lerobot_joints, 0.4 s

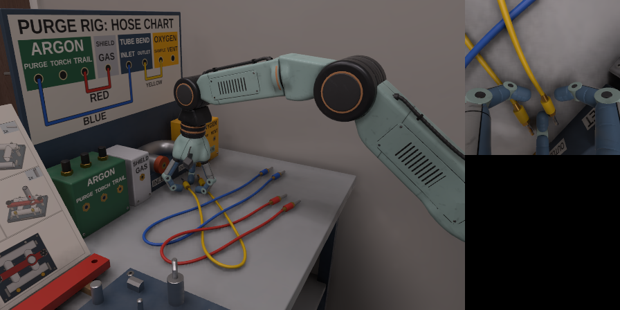R joints 5 32 60 2 70 -5, 630 -54 2, 10 0 -99, 99 -2 10, 37, tips 0 -26 132, 23 13 133, -23 13 133. Torso joints 82. Base. Camera 142 628 419, 44 -82 -36, -88 -48 2
{"j1.pos": 5.3, "j2.pos": 31.8, "j3.pos": 59.9, "j4.pos": 1.5, "j5.pos": 69.5, "j6.pos": -4.6, "grip.pos": 26, "thumb_x.pos": 0.0, "thumb_y.pos": -26.2, "thumb_z.pos": 132.3, "index_x.pos": 23.0, "index_y.pos": 13.2, "index_z.pos": 132.9, "middle_x.pos": -23.0, "middle_y.pos": 13.2, "middle_z.pos": 132.9, "t1.pos": 82.4, "forward.pos": 0.0, "left.pos": 0.0, "turn_left.pos": 0.0}

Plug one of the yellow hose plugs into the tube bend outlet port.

{"j1.pos": 5.3, "j2.pos": 31.8, "j3.pos": 60.1, "j4.pos": 1.6, "j5.pos": 69.2, "j6.pos": -4.6, "grip.pos": 18, "thumb_x.pos": 0.0, "thumb_y.pos": -21.0, "thumb_z.pos": 132.6, "index_x.pos": 18.0, "index_y.pos": 10.2, "index_z.pos": 132.9, "middle_x.pos": -18.0, "middle_y.pos": 10.2, "middle_z.pos": 132.9, "t1.pos": 82.4, "forward.pos": -0.1, "left.pos": 0.1, "turn_left.pos": 0.0}
